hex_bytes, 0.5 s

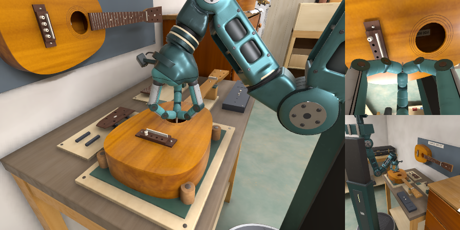R 5 227 388, 1 100 0, 91 -1 42, 4, tips 0 -10 136, 9 5 136, -9 5 136. Base. Camera 343, -1 50 87, 100 2 0

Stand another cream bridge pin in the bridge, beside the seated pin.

7E851E875806805690FFF800800800800800800800800800800800800
